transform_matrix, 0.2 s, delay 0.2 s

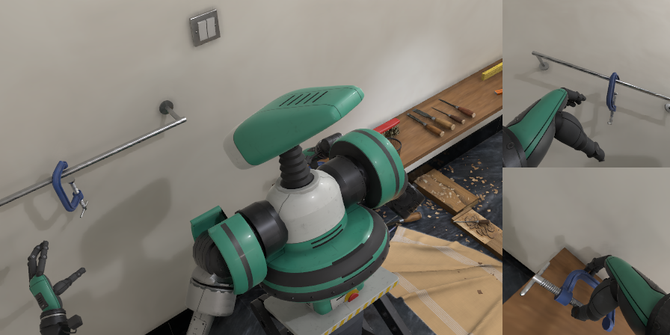R 537 -380 592, -2 0 -100, 99 11 -2, 70, tips 15 3 125, 24 88 125, 6 88 125, -10 41 57, -22 41 52. L 446 503 883, 69 -72 -5, -51 -44 -74, 96, tips 15 12 123, 21 -106 124, 4 -106 125, -13 -107 122, -28 -104 102. Camera -564 498 1888, 65 -37 -66, -56 -82 -9
right matrix: -0.113 0.993 -0.023 0.537 0.994 0.113 0.005 -0.380 0.007 -0.022 -1.000 0.592; gripper: 0.070; thumb: 0.015 0.003 0.125; index: 0.024 0.088 0.125; middle: 0.006 0.088 0.125; ring: -0.010 0.041 0.057; little: -0.022 0.041 0.052
left matrix: -0.509 -0.515 0.690 0.446 -0.535 -0.439 -0.722 0.503 0.674 -0.737 -0.052 0.883; gripper: 0.096; thumb: 0.015 0.012 0.123; index: 0.021 -0.106 0.124; middle: 0.004 -0.106 0.125; ring: -0.013 -0.107 0.122; little: -0.028 -0.104 0.102

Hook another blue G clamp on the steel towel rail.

right matrix: -0.299 0.946 0.123 0.518 0.954 0.297 0.032 -0.314 -0.006 0.127 -0.992 0.665; gripper: 0.055; thumb: 0.017 0.036 0.121; index: 0.023 0.071 0.124; middle: 0.006 0.071 0.122; ring: -0.010 0.042 0.056; little: -0.021 0.041 0.052
left matrix: -0.509 -0.515 0.690 0.445 -0.535 -0.439 -0.722 0.504 0.674 -0.737 -0.052 0.883
